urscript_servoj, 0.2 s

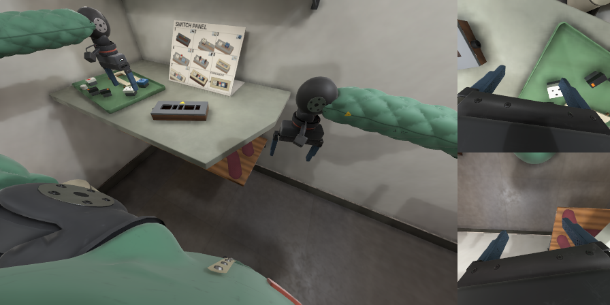R joints 85 34 -82 130 -89 97 -96, 531 -13 807, -2 -1 -100, -21 98 0, 110. L joints 26 104 -24 105 103 -89 9, 555 734 896, 0 0 -100, 0 100 0, 110. Torso joints 441. Base. Camera 130 37 1199, 61 28 -74, 41 -91 0
servoj([1.4907, 0.5884, -1.4267, 2.2618, -1.5483, 1.6918, -1.6841]) # right
rq_move(0) # right
servoj([0.4601, 1.8119, -0.4263, 1.8292, 1.7908, -1.5551, 0.1574]) # left
rq_move(0) # left
set_torso([0.441])
set_base([0.000, 0.000, 0.0000])

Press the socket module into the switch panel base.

servoj([1.4908, 0.5876, -1.4266, 2.2619, -1.5480, 1.6921, -1.6832]) # right
servoj([0.4590, 1.8102, -0.4259, 1.8272, 1.7906, -1.5560, 0.1565]) # left
rq_move(93) # left
set_base([0.000, 0.000, -0.0004])
